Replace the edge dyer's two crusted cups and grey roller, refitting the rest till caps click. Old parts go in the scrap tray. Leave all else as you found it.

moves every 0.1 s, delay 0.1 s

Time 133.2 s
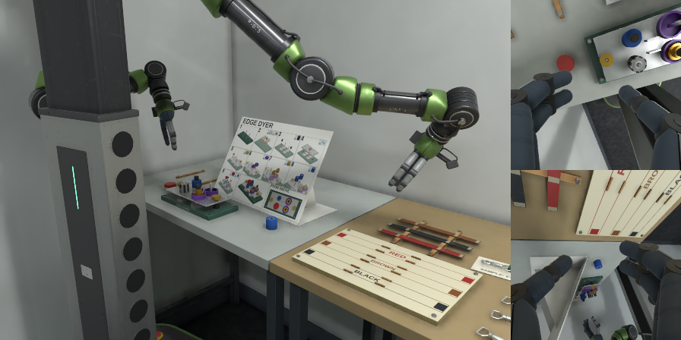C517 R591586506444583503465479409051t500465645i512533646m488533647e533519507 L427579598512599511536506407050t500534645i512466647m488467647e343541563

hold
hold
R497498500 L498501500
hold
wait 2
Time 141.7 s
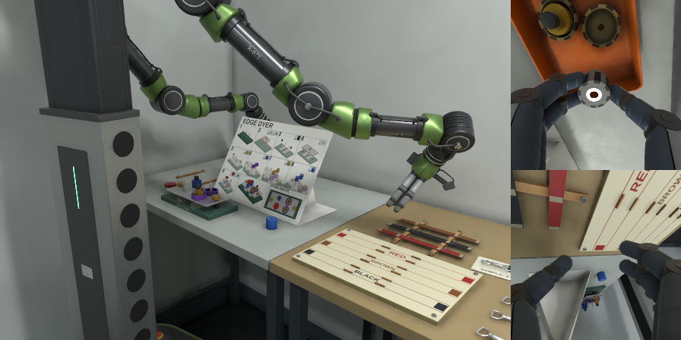C517 R590600506444583503465479409051t500465645i512533646m488533647e532535507 L504610675497600498591504540022t500520645i512480647m488480646e420544617

L495525499
L498523500
L499517499
L499511499
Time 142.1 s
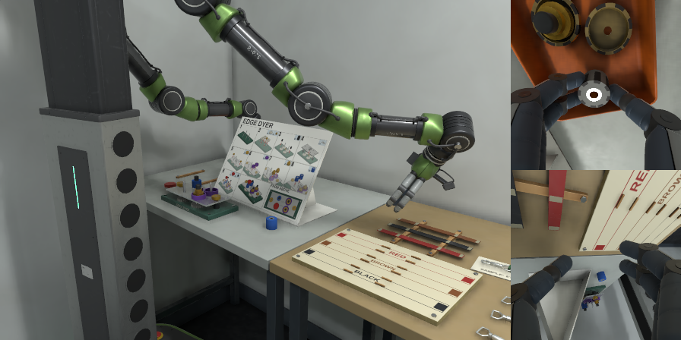C517 R590599506444583503465479409051t500465645i512533646m488533647e532535507 L502617675496600498591504540022t500520645i512480647m488480646e420544617

hold
hold
hold
L498501500t500491497i500508498m500508498
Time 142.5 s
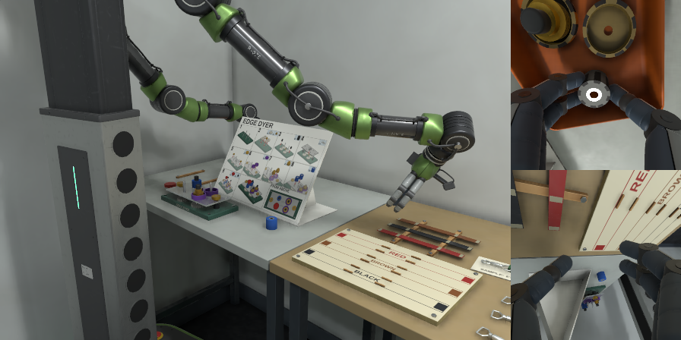C517 R590599506444583503465479409051t500465645i512533646m488533647e532535507 L503620674497600499591504540022t500520645i512480647m488480646e421544618

Lt500497499i500503499m500503499
Lt500501500i500499500m500499500
L499499500t500502500i500498500m500498500
L499492499t500503500i500497500m500497500
L498484500t500504500i500496500m500496500
L496474501500502500500t500505500i500494500m500494500
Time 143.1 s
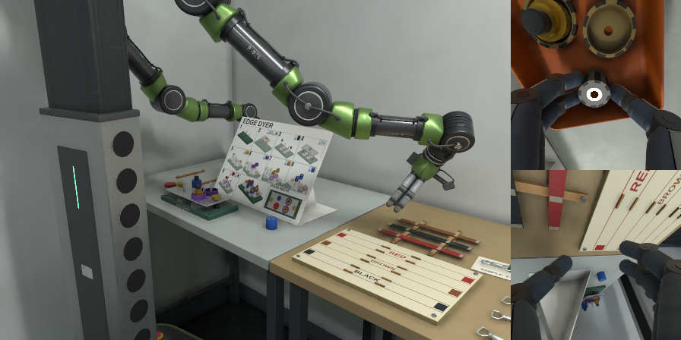C517 R590600506444583503465479409051t500465645i512533646m488533647e532535507 L503619674497600498591504540028t500523645i512478647m488477646e421543618

L492469503500506500500i500496500m500497500
L483473508499516501500
L474479514499526502500
L467484519499534503500
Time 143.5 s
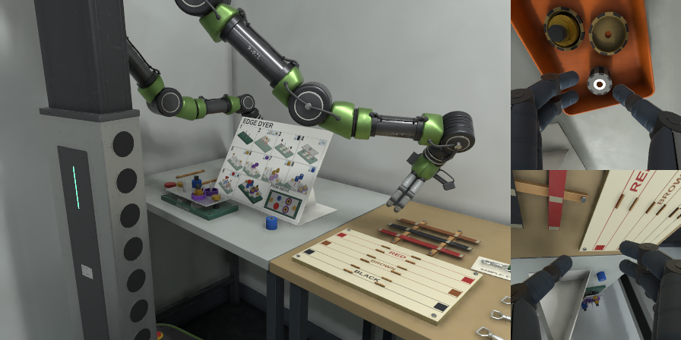C517 R590599505444583503465479409051t500465645i512533646m488533647e532535507 L499610676496600499595504531037t500527645i512473647m488474647e418545617

L464487520499537503500
L468494517500534502500
L475501513500527502500
L485508508500516501500
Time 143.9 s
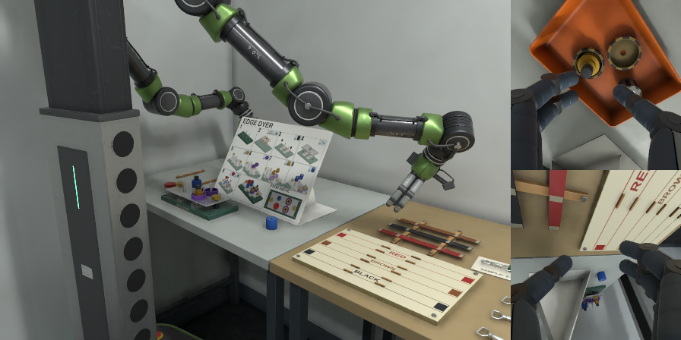C517 R590599506444583503465479409051t500465645i512533646m488533647e532535507 L488607682493600501599508491037t500528645i512473647m488474647e414545622

L492510504500508501500
L496508501
hold
hold
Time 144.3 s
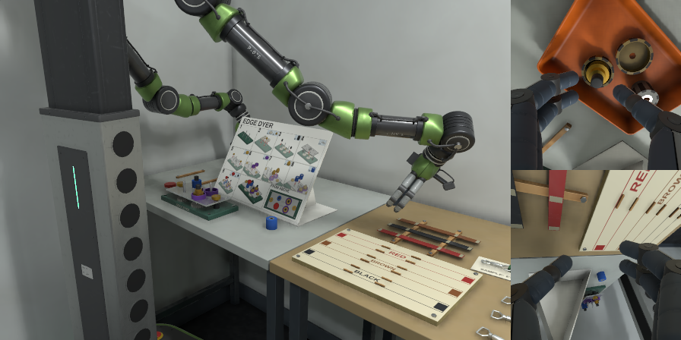C517 R590600506444583503465479409051t500465645i512533646m488533647e532534507 L486610684491600502598509480037t500528645i512473647m488474647e413544624

hold
L499505499t500496500i500505500m500504500
L499510500t500495499i500505499m500504499
L500515500t500480493i500516495m500515495
L500517500t500495499i500504499m500504499
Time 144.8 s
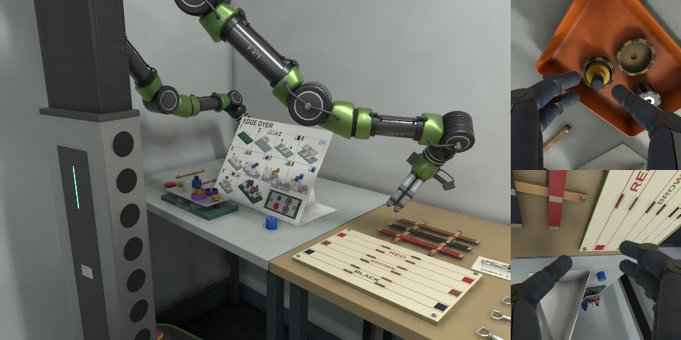C517 R590599506444583503465479409051t500465645i512533646m488533647e532534507 L486612684491600502598509480032t500525645i512476647m488476646e414544624

L499517499t500483493i500514495m500514496
L499515499t500509504i500494503m500495503
L498509500
Lt500514505i500491503m500491503
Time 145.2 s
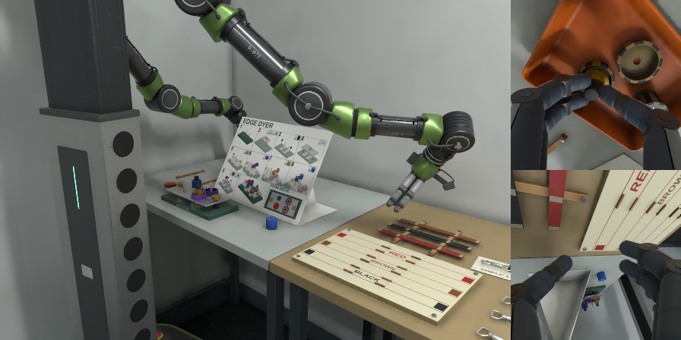C517 R590599506444583503465479409051t500465645i512533646m488533647e532534507 L486617684491600501598509480008t500511641i512486644m488486644e415543625

Lt500507502i500495501
L499499500t500502500i500498500m500498500
Lt500499500
hold
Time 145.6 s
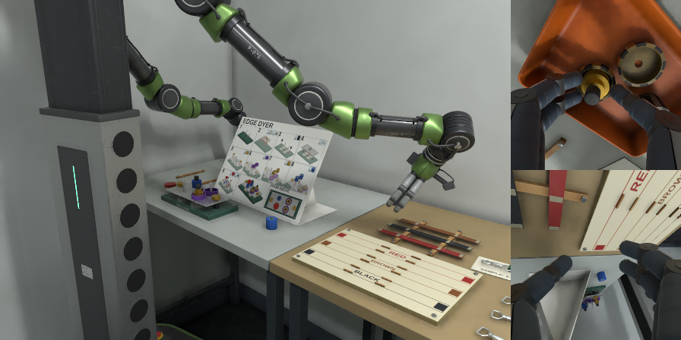C517 R590599506444583503465479409051t500465645i512533646m488533647e532534507 L486619684491600502598509480029t500524645i512477647m488478647e415543625

Lt500495500i500505500m500505500
Lt500495500
Lt500495500i500505500m500505500
Lt500495500i500505500m500505500
Lt500499500i500505500m500505500
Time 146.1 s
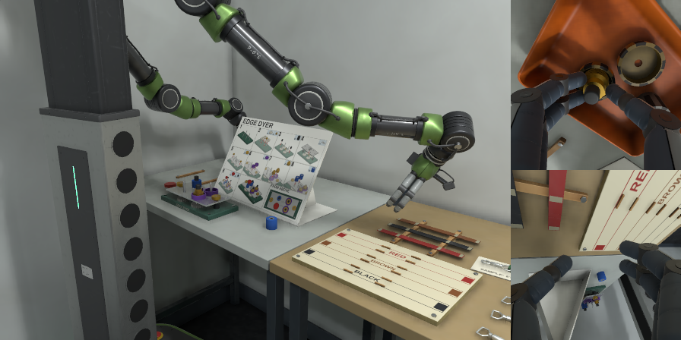C517 R590599506444583503465479409051t500465645i512533646m488533647e532534507 L486619684491600502598509480019t500519646i512482647m488482647e415543625

Lt500501500i500505500m500505500
Lt500497499i500502499m500502499
Lt500492497i500504498m500503498
Lt500487495i500506497m500506497
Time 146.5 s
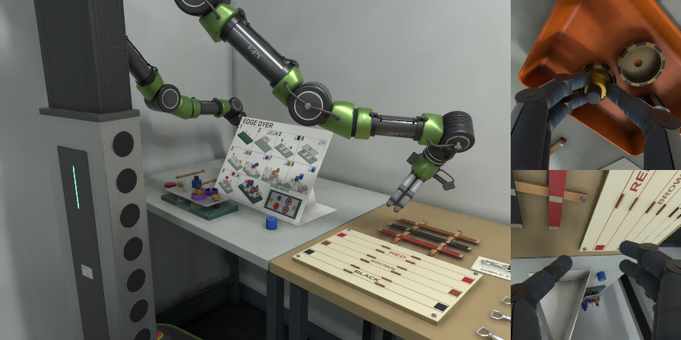C517 R590599506444583503465479409051t500465645i512533646m488533647e532534507 L486619684491600502598509480016t500519646i512485647m488485647e415543625

Li500508497m500507497
L499496500
L499488500t500491497i500510496
L499479500
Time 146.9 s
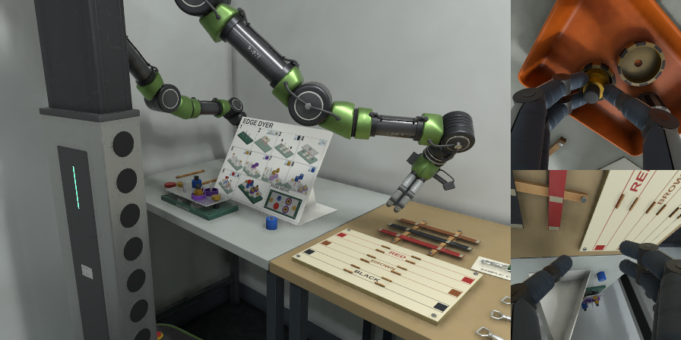C517 R590599506444583503465479409051t500465645i512533646m488533647e532534507 L486619684491600502598509480014t500515644i512483647m488485646e415543625

L498470500
L493466493
L484465482500501500500
L472468467500503500500
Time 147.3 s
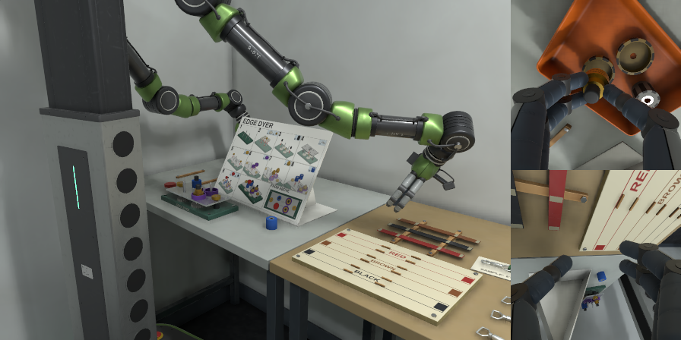C517 R590600506444583503465479409051t500465645i512533646m488533647e532534507 L485609683492600502598509480014t500515644i512483647m488485646e413545624

L461473455500504500500
L454477446499505500500
L451479442499505500500
L451480439499506501500
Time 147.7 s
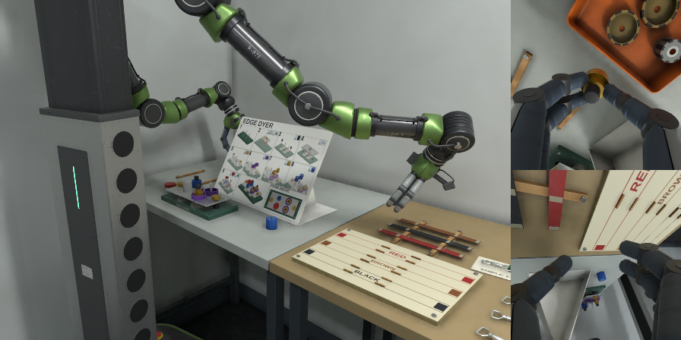C517 R590599506444583503465479409051t500465645i512533646m488533647e532534507 L473600668492600502597508476014t500515644i512483647m488485646e402554612

L453481438500506501500
L457483435499506501500
L462485432499505501500
L472489428499505500500
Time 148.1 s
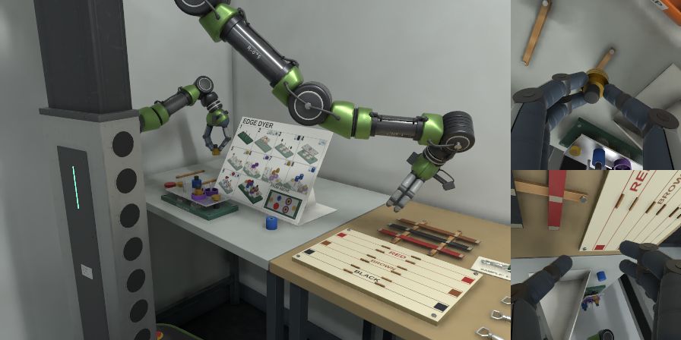C517 R590599506444583503465479409051t500465645i512533646m488533647e532534507 L458594647492600503595509470014t500515644i512483647m488485646e387561596

L484493425499505500500
L495497423499505500500
L504499422499505501500
L509501422500505500500
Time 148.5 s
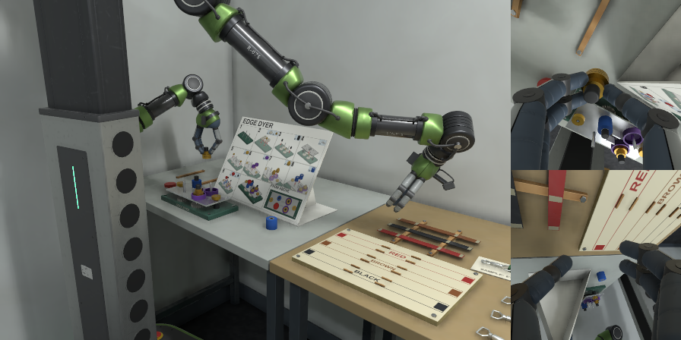C517 R590599506444583503465479409051t500465645i512533646m488533647e532534507 L454591622492600503593509464014t500515644i512483647m488485646e374563583

L512503422499504500500
L513504422499504500500
L513504422499504500500
L512507428499504499500
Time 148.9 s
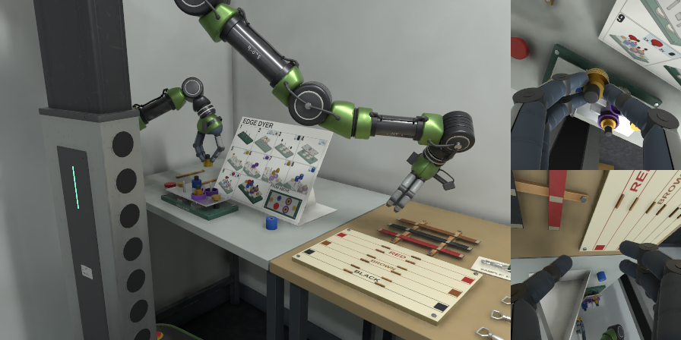C517 R590599506444583503465479409051t500465645i512533646m488533647e532534507 L458592596491600504591509460014t500515644i512483647m488485646e367562581

L510511440499503499500
L507514458499502499500
L504513477
L501510491
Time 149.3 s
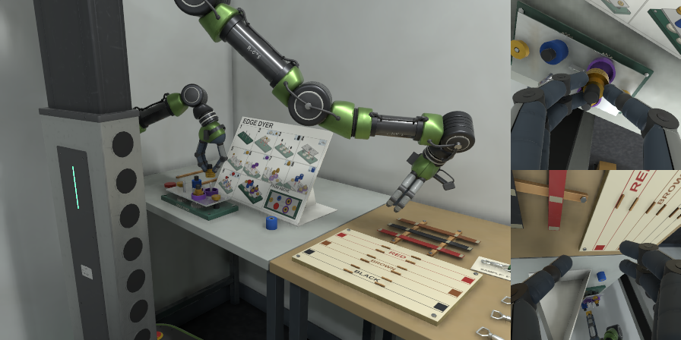C517 R590600506444583503465479409051t500465645i512533646m488533647e532534507 L462596577492600504590509456014t500515644i512483647m488485646e367562583

L499505498t500492497i500511495m500506498
hold
hold
hold
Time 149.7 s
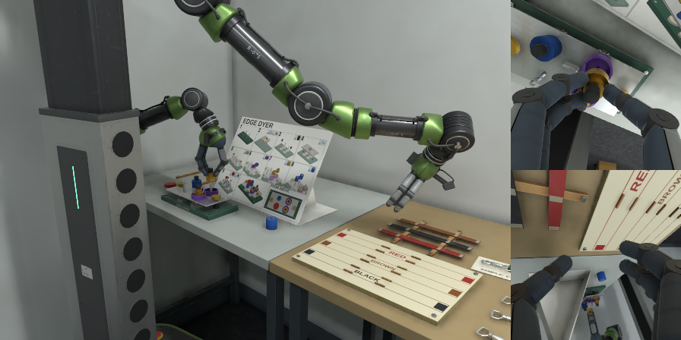C517 R590599506444583503465479409051t500465645i512533646m488533647e532534507 L462598576492600504590509456013t500515644i512485646m488486646e367562584

L499502500
L498504500
L498506500i500508497
L498507499
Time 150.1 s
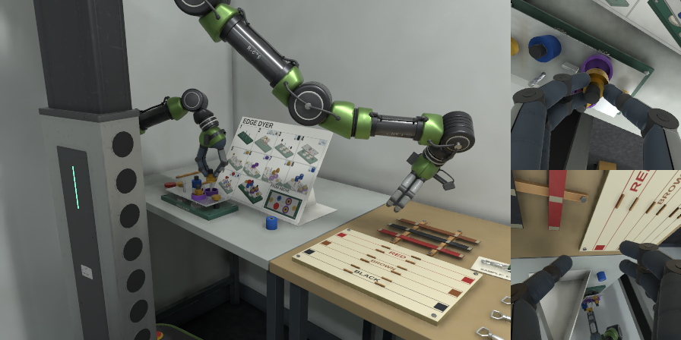C517 R590600506444583503465479409051t500465645i512533646m488533647e532534507 L462599576492600503590509456012t500515644i512486645m488486646e367562584

L498510499
L499512499
L499515499
L500516498
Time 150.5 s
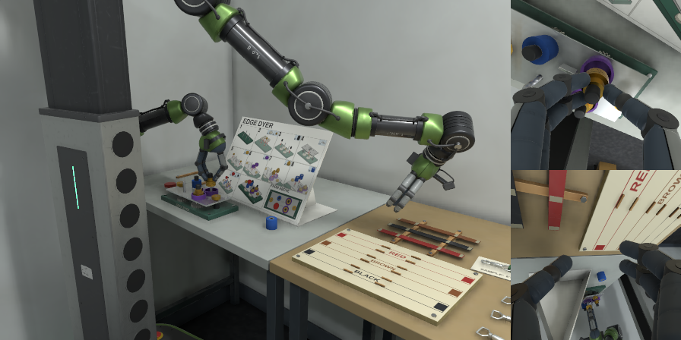C517 R590599506444583503465479409051t500465645i512533646m488533647e532534507 L462603576492600504590509456012t500515644i512486645m488486646e366562584

L499515498
L499512499
L499507499
hold
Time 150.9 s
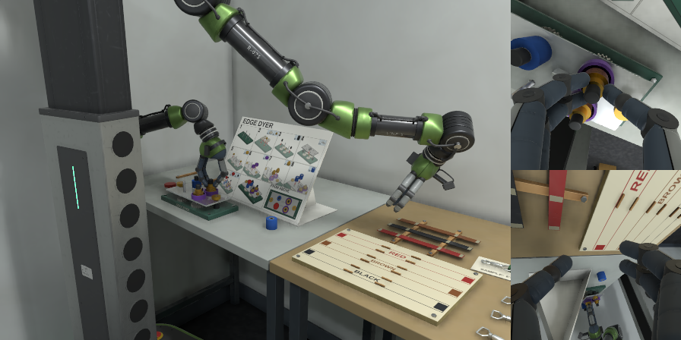C517 R590599506444583503465479409051t500465645i512533646m488533647e532534507 L462608575492600504590509456012t500515644i512485646m488486646e365562584

hold
hold
L499501499
L498503500
L498503500
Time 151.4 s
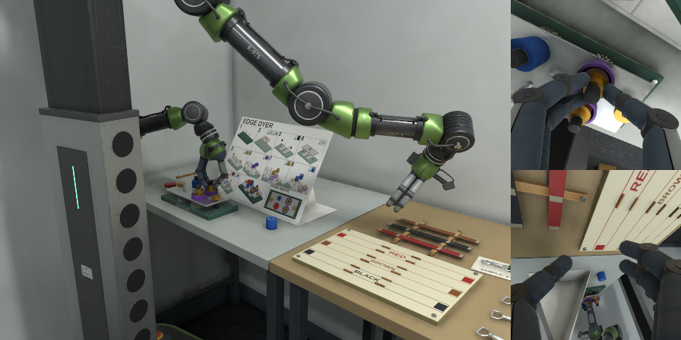C517 R590599506444583503465479409051t500465645i512533646m488533647e532534507 L462609575492600504590509456012t500515644i512485646m488486646e365562584

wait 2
L499502499t500494498i500506498m500505498
Lt500498499i500502499m500502499
Lt500501500i500499500m500499500
L498500499t500503500i500498500m500498500
L498493500t500503500i500498500m500497500
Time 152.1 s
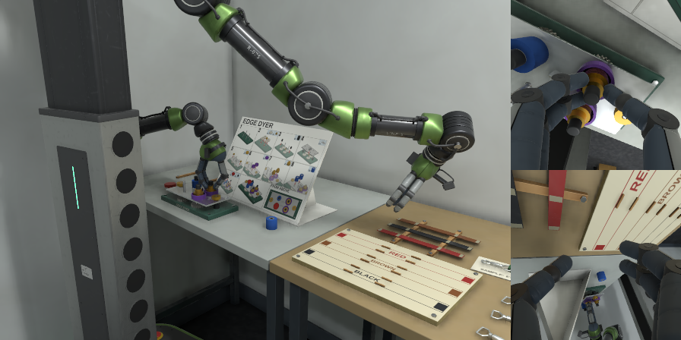C517 R590599506444583503465479409051t500465645i512533646m488533647e532534507 L462609575492600503590508456014t500516644i512484646m488485646e365562584

L498485500
L499476500
L497473501500500499500m500498500
L488479506498500496500t500502501i500499501m500498501
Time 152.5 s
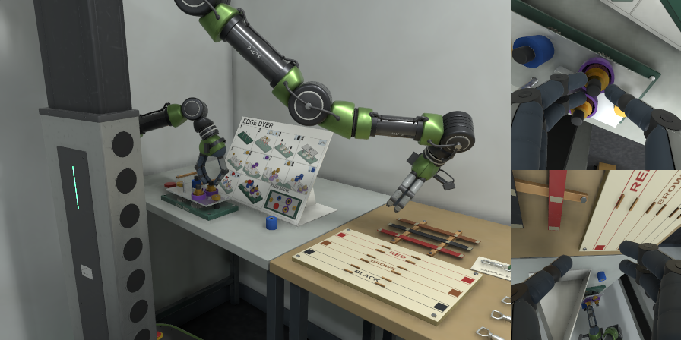C517 R590599506444583503465479409051t500465645i512533646m488533647e532534507 L462604575492600503590508456019t500518644i512482646m488482646e365562584

L479489511496500493500i500498501
L479500511496500493500t500502501
L486506506m500499500
L495509502
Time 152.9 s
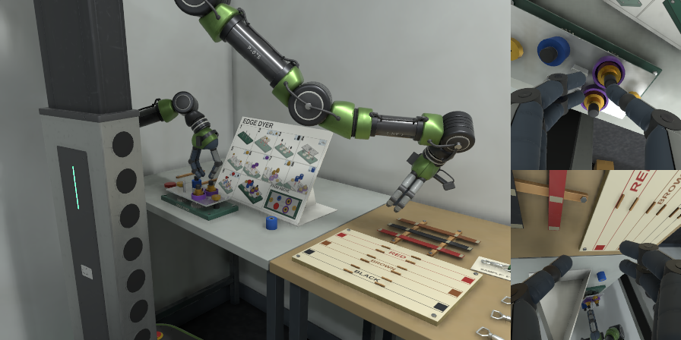C517 R590599506444583503465479409051t500465645i512533646m488533647e532534507 L457601578499600500590501456022t500520645i512481646m488481647e358561583

L499509500t500501500
L500509500
L498511500
L497513501t500504502
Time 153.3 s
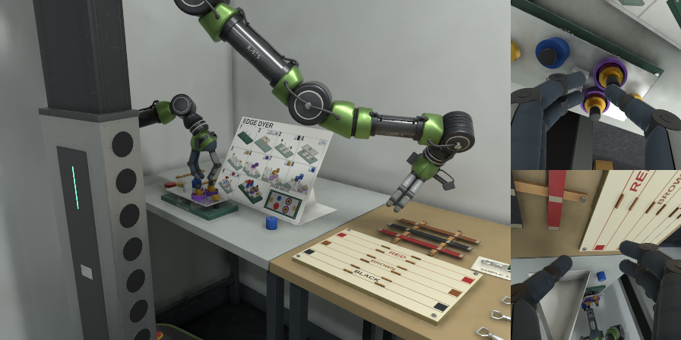C517 R590600505444583503465479409051t500465645i512533646m488533647e532534507 L457602578501600499590499456020t500518644i512481647m488480646e356561583

L497514501
L496514501t500507504
L496511501t500508504
L496502501t500510505
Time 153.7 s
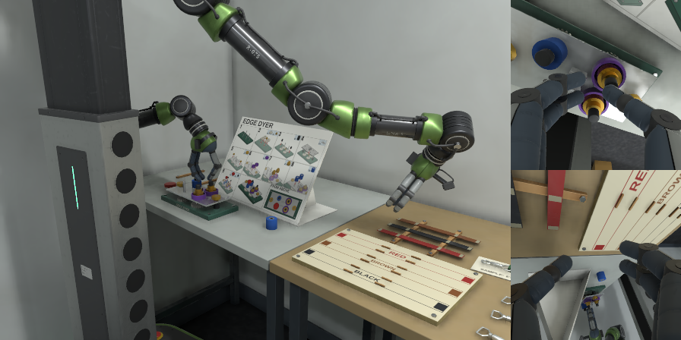C517 R590599505444583503465479409051t500465645i512533646m488533647e532534507 L457603578502600499590498456018t500516643i512481647m488480646e355560582

L496493501t500511505
L497491501t500511505
Lt500509503
Lt500500499
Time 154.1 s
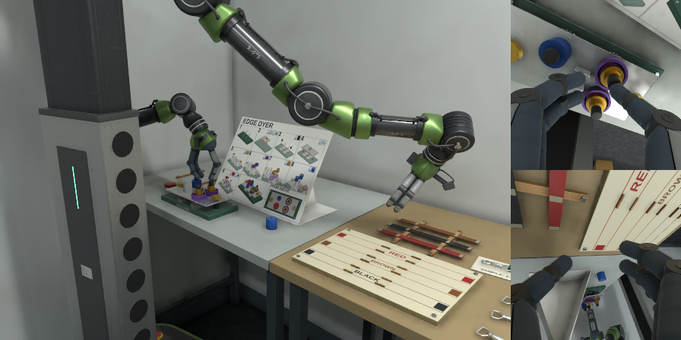C517 R590600506444583503465479409051t500465645i512533646m488533647e532534507 L457601579500600499590500456028t500526648i512481647m488480646e355561582

Lt500495498
hold
hold
L501493498500501500500t500507499i500491500m500491500
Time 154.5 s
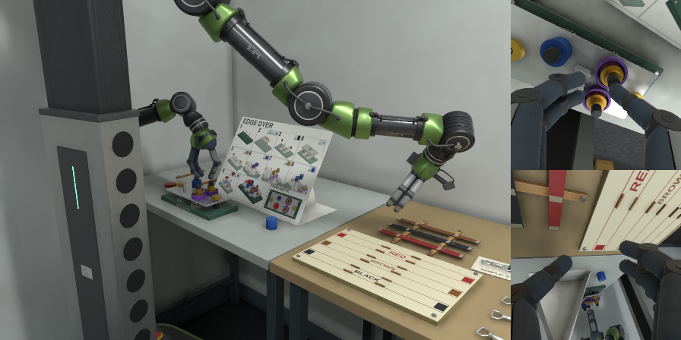C517 R590599506444583503465479409051t500465645i512533646m488533647e532534507 L456601578500600500590500456025t500522646i512481647m488480646e356561583

L505488494500502500500t500516499i500482500m500483500
L518487482500506500500t500519500i500480500m500480500
L532493469501511500500m500486500
L545500456501515500500t500507500
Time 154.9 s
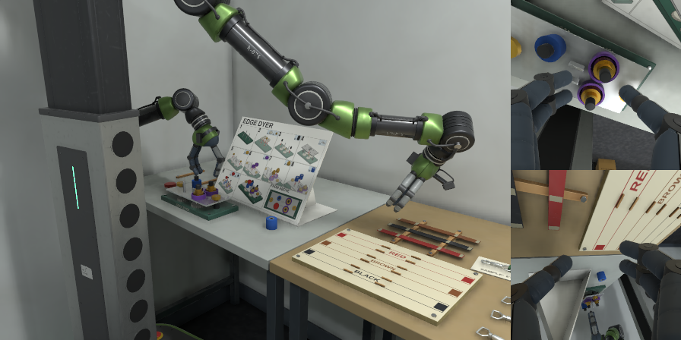C517 R590599506444583503465479409051t500465645i512533646m488533647e532534507 L460598575500600500588500453056t500538646i512464647m488464647e359561583

L552505449500518501500
L555508446500519501500
L556510446500519500500
L556512446500519500500
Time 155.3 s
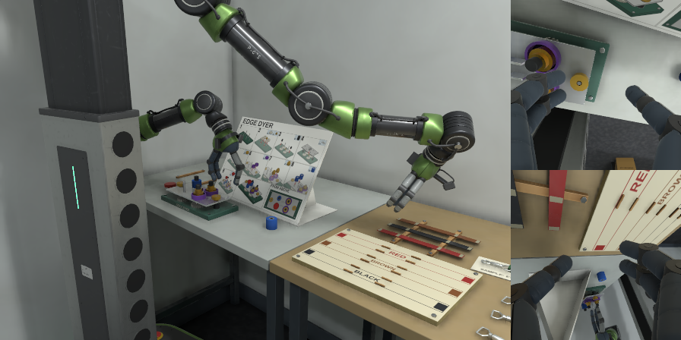C517 R591600506444583502465479409051t500465645i512533646m488533647e532534507 L478599559498600501577502436065t500542646i512460647m488460647e379563583

L555513446500519500500
L555514446500519500500
L553514448500519500500
L546517455500516499500
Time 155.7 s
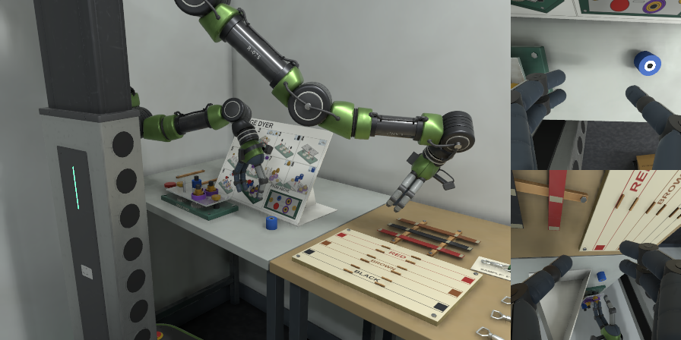C517 R590599506444583503465479409051t500465645i512533646m488533647e532535507 L497604541498600503560504420065t500542646i512460647m488460647e402559577

L536519465500512499500
L521519479499507499500
L510516490
L502510497
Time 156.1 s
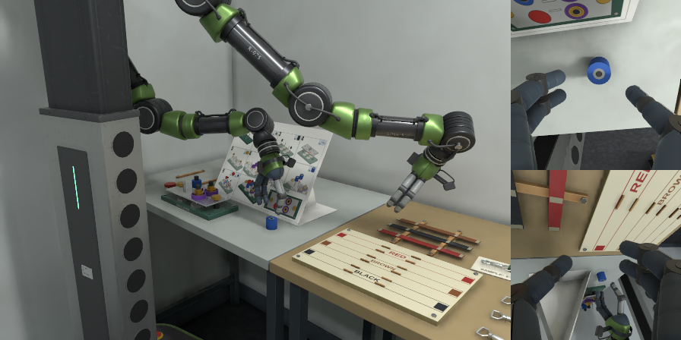C517 R591600505444583503465479409051t500465645i512533646m488533647e532535507 L509610530498600503549504413065t500542646i512460647m488460647e418551570

hold
hold
hold
hold
hold
